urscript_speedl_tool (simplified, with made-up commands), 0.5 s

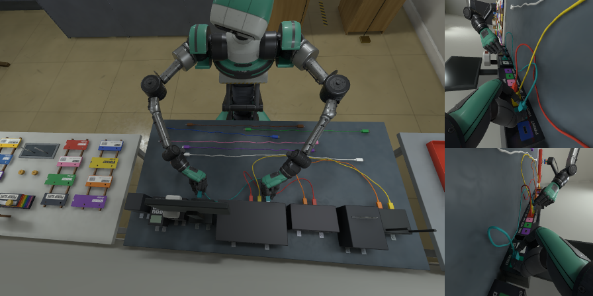R -179 893 192, -1 68 -74, 100 -2 -3, 6, tips 15 32 124, 15 61 126, 7 45 63, -10 43 56, -22 41 51. L 126 893 167, -7 73 -68, 100 2 -7, 6, tips 15 -33 125, 15 -62 127, 7 -45 63, -10 -43 57, -22 -42 51. Base. Camera 939, -8 91 41, 100 8 0

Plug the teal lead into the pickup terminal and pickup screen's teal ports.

right: speedl(in_tool([-0.003, 0.000, 0.003, 0.00, 0.00, 0.00]), a=5)
right: rq_move(255)
right: set_thumb([-0.001, 0.010, -0.004])
right: set_index([0.002, -0.012, -0.006])
right: set_middle([0.000, 0.000, 0.000])
right: set_ring([0.000, 0.000, 0.000])
right: set_little([0.000, 0.000, 0.000])
left: speedl(in_tool([-0.003, 0.001, 0.004, 0.00, 0.00, 0.00]), a=5)
left: rq_move(255)
left: set_thumb([-0.001, -0.014, -0.005])
left: set_index([0.002, 0.010, -0.005])
left: set_middle([0.000, 0.000, 0.000])
left: set_ring([0.000, 0.000, 0.000])
left: set_little([0.000, 0.000, 0.000])
set_base([0.000, 0.000, 0.000])
